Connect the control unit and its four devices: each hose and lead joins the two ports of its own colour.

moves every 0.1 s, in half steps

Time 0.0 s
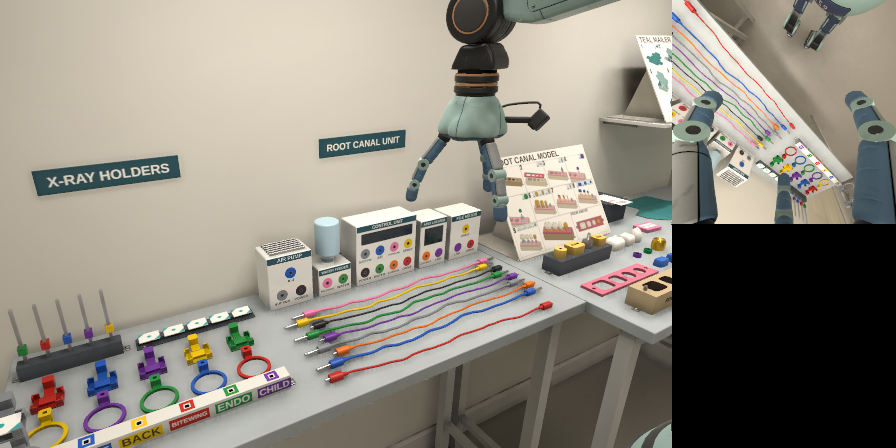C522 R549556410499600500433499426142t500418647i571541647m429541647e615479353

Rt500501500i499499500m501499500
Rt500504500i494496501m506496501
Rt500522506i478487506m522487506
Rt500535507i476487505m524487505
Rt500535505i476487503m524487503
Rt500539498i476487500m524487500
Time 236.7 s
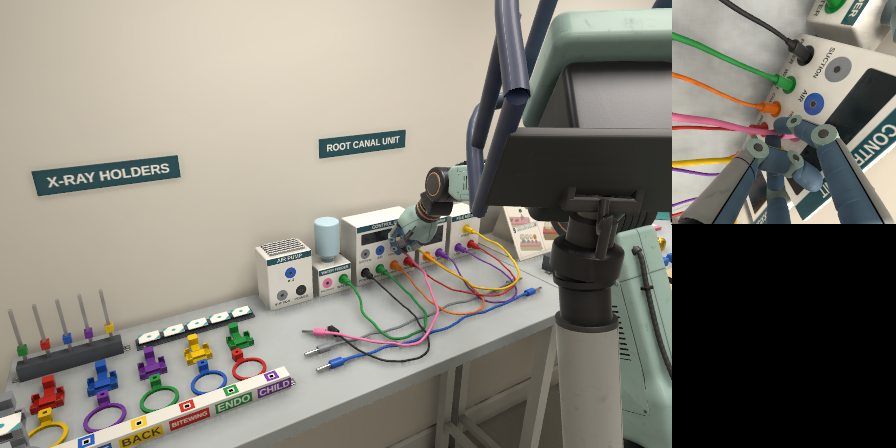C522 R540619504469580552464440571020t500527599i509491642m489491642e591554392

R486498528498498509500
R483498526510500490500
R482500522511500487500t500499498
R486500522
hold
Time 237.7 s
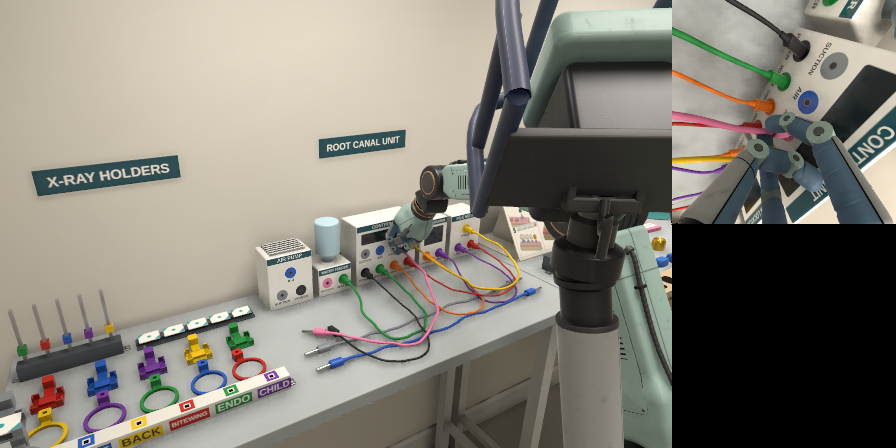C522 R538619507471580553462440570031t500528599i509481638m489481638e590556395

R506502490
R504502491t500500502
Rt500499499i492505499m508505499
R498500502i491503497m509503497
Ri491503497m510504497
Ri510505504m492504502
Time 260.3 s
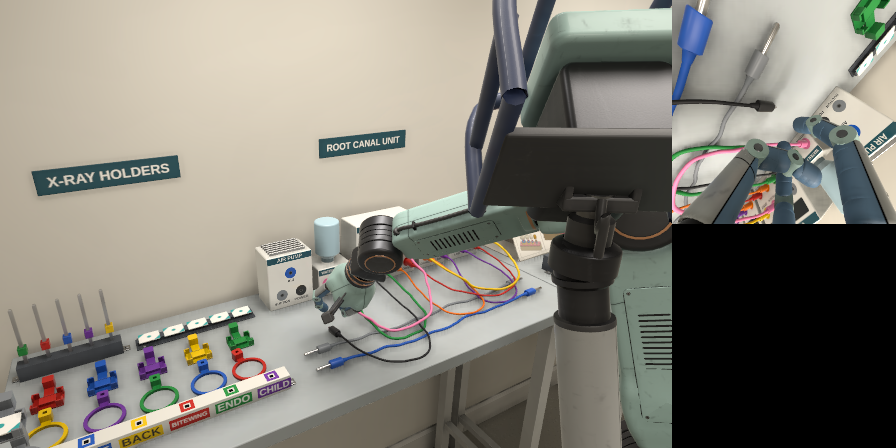C522 R498628444468580552458440568031t500528603i518510647m482510646e593549379

R500520492
R500510498
hold
R500502500
hold
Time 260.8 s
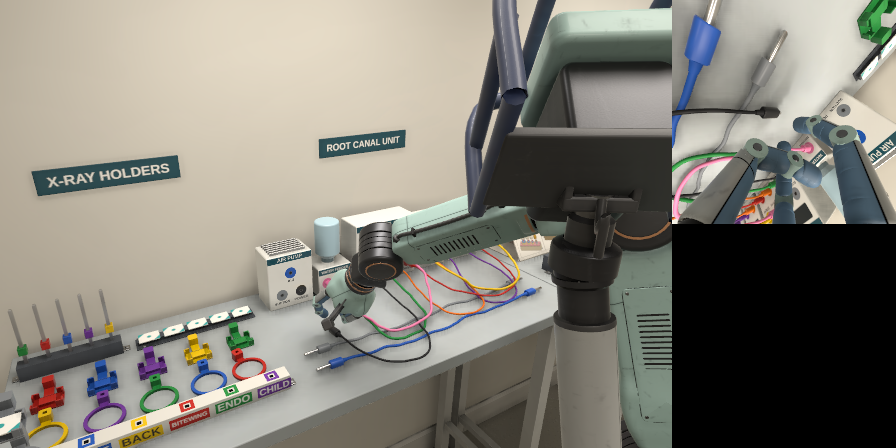C522 R498630443468580551458440568031t500528603i518510647m482510646e593550379

hold
hold
R503508497500494500500
R508518492500488502500
R508528492500488500500
R507534494500490500500
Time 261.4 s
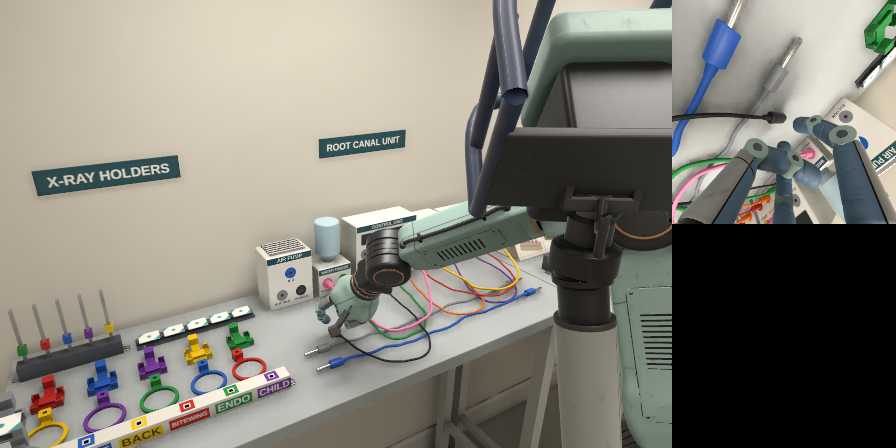C522 R499634442465580549454439565031t500528602i518510647m482510646e594549378

R502534498
R502528500
R500520500
R500512500
R500506500
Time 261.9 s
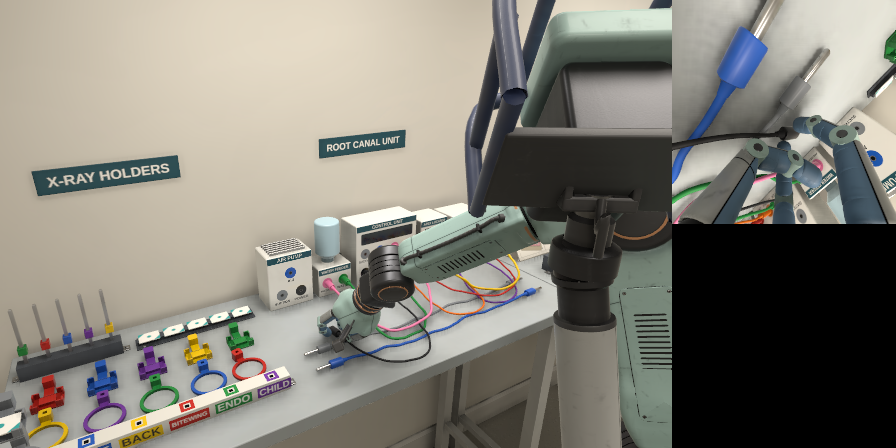C522 R499640442464580548453440564031t500528602i518510647m482510646e593550379

hold
hold
hold
R500502500
R500504500
R500504500
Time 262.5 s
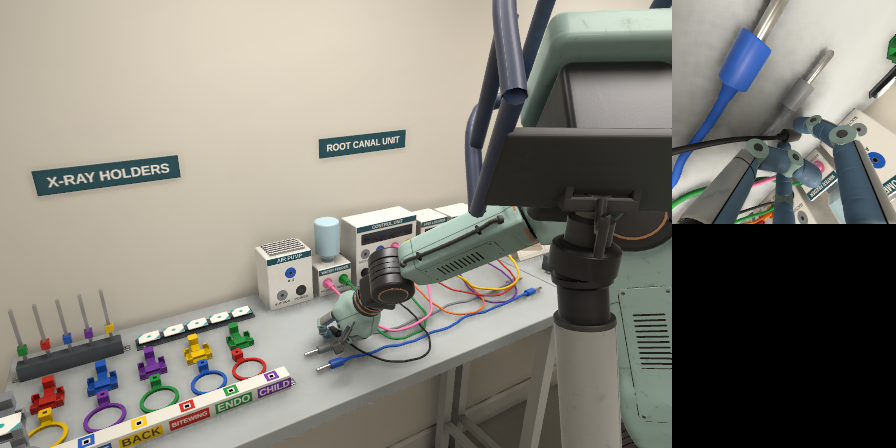C522 R499641442464580548453440564031t500528602i518510647m482510646e592550379

hold
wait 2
Ri491495500m509495500
Ri484491494m516491494
Ri483491492m517491493
Ri480489488m519490489
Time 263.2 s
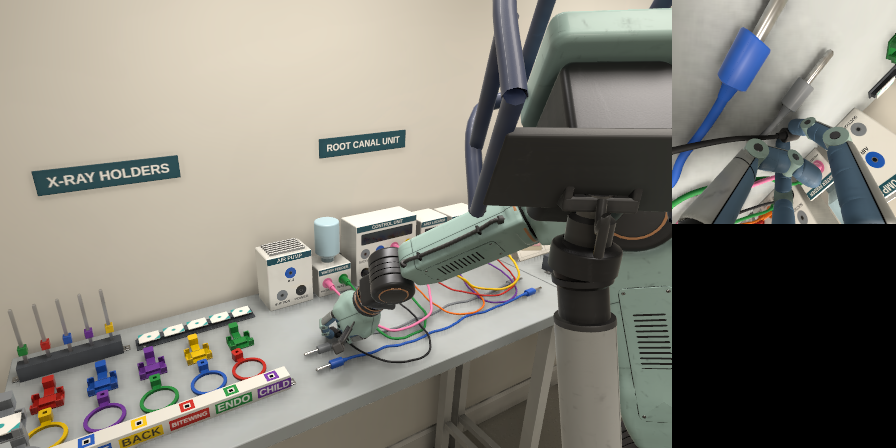C522 R499641442464580548453439564022t500528603i513507647m487506646e592550379

Ri480491487m520491487
Ri480493488m520493488
hold
Ri481496490m520496489
Rt500500499
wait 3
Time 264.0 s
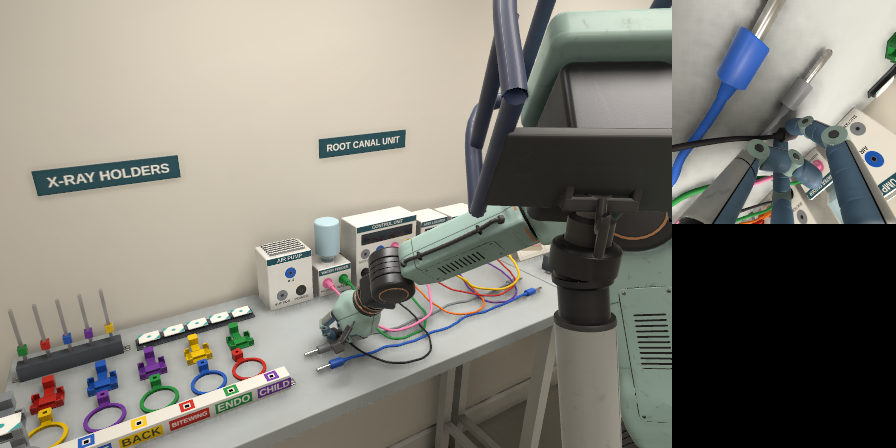C522 R499641442463579549453439564020t500528602i513503645m488502645e592550379

R500494500
R498482502
R494462510500502500500
R488450519500504500500
R474446541498508498500
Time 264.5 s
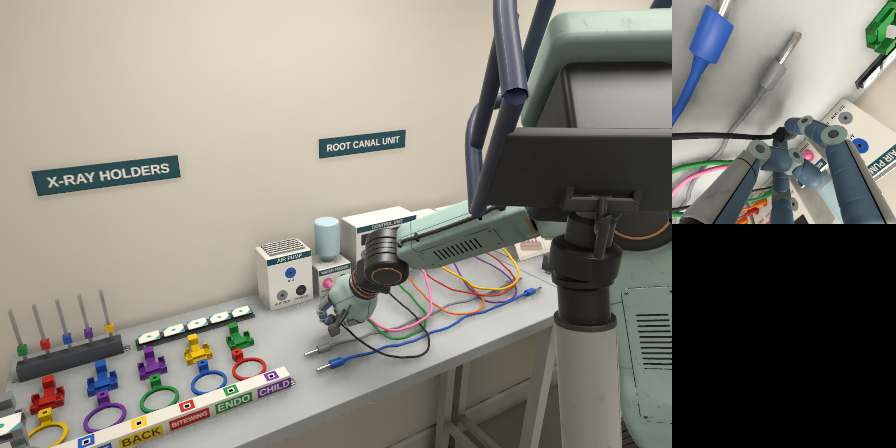C522 R497632445465580549454440565020t500528602i513502645m488502645e593549379

R465450561498512498500
R458464571500514498500
R458478571500514500500
R464490559500510500500
R473498545500508500500
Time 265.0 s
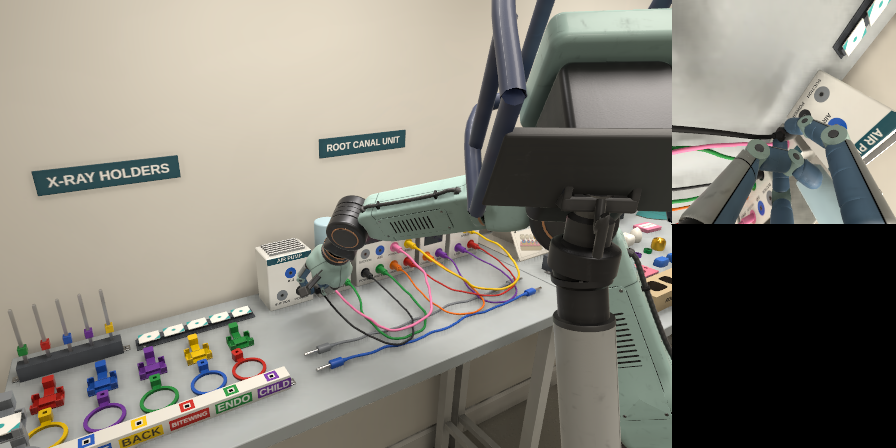C522 R488625462471581551460441571020t500528601i513502645m488502645e580555386

R484502528
R491504516
R495502507
R498502502
hold
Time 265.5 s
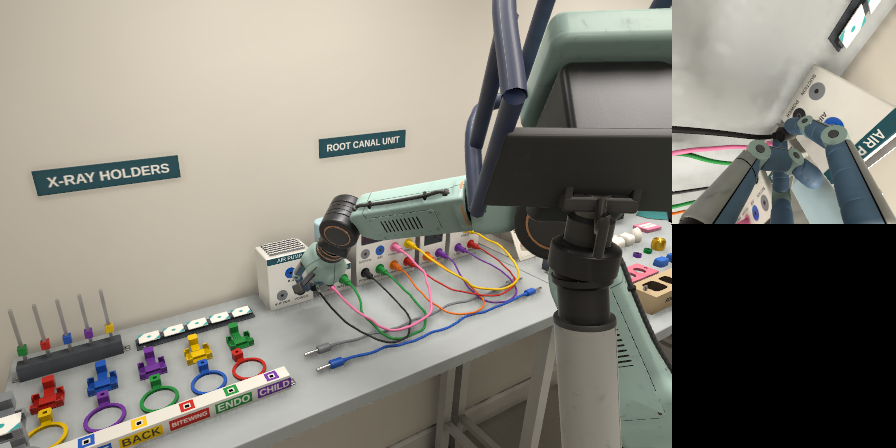C522 R486626466472581552462441571020t500528602i513502645m488502645e576557389

hold
hold
R495510503504502501500
R491520504509502504500
R487528507514504507500
R487528507516506509500
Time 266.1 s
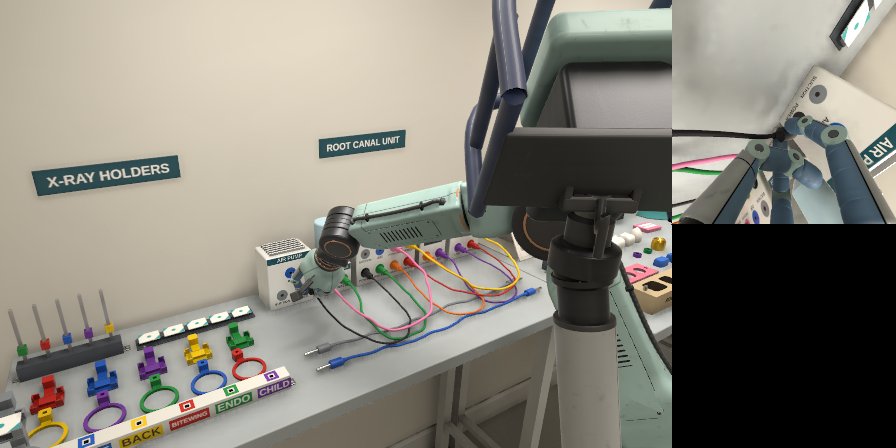C522 R484630467471577557465436568020t500528601i513502645m488502645e575558389

R489524507514504509500
R491518506512502508500
R493510506
R495506505
hold
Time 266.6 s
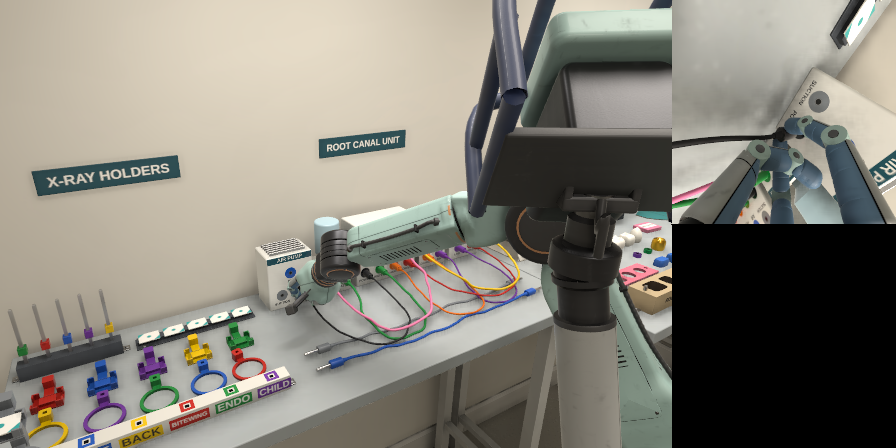C522 R482634469469571564469429564020t500528602i513502645m488501645e573559390

R500500502
R500500502
hold
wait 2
R498500500
R497500503
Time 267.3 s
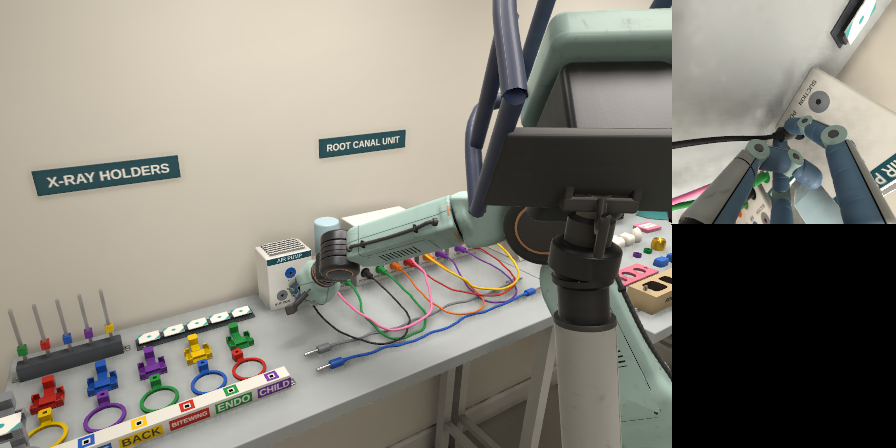C522 R481634469469571564469429564020t500528602i513502645m488501645e573559390

R495502505
R495500507
R496500509
R498500509
R497500507
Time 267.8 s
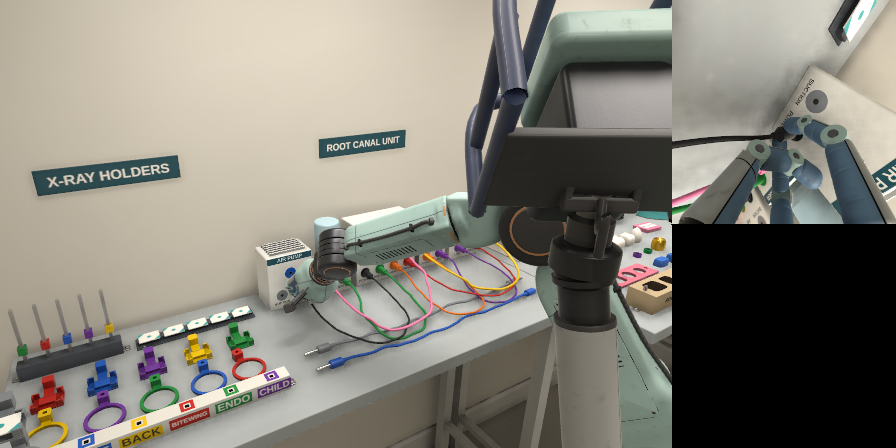C522 R481634471469571564469429564020t500528602i513501645m488500644e572560391

R496500509
R496502509
hold
hold
hold
